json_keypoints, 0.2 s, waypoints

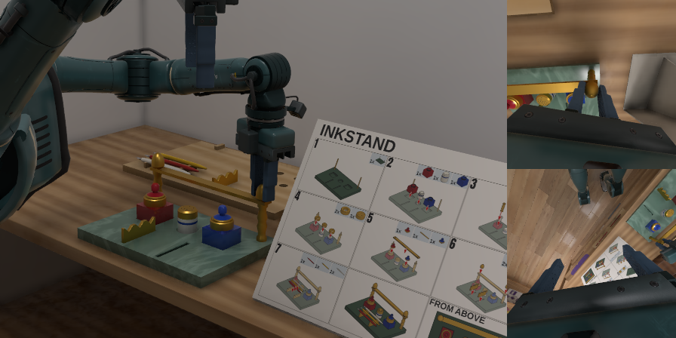R 332 -117 401, 0 0 -100, 0 100 0, 110. L 484 214 113, 0 0 -100, 41 -91 0, 24. Base. Camera 213 -1132 613, 17 93 -32, 98 -17 3
{"right": {"points": [332.1, -117.3, 521.2, 332.0, -182.3, 401.3, 332.0, -52.3, 401.2]}, "left": {"points": [483.9, 214.0, 233.4, 492.5, 193.8, 113.5, 474.6, 233.7, 113.4]}, "base": [0.0, 0.0, 0.000]}

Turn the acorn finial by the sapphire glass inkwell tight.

{"right": {"points": [332.1, -117.4, 521.2, 332.0, -182.4, 401.2, 332.0, -52.4, 401.2]}, "left": {"points": [484.2, 214.7, 234.0, 482.3, 188.3, 114.0, 485.3, 241.0, 114.0]}, "base": [0.1, -0.3, 0.000]}
